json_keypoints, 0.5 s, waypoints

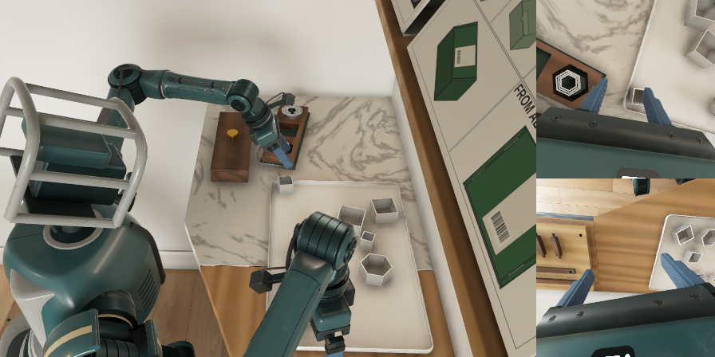R 370 -300 247, 0 0 -100, 0 100 0, 110. L 519 327 87, 49 -11 -86, -20 -98 1, 58. Base. Camera 162 -763 986, 21 73 -65, 96 -27 0
{"right": {"points": [370.1, -300.5, 366.7, 370.1, -365.5, 246.7, 370.1, -235.5, 246.7]}, "left": {"points": [459.6, 339.8, 190.3, 511.0, 288.4, 87.1, 526.4, 365.2, 86.2]}, "base": [0.0, 0.0, 0.000]}

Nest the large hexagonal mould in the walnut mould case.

{"right": {"points": [370.1, -300.5, 366.9, 370.1, -365.4, 246.8, 370.1, -235.4, 246.9]}, "left": {"points": [441.2, 171.0, 190.6, 461.3, 101.8, 87.0, 511.6, 161.7, 86.3]}}
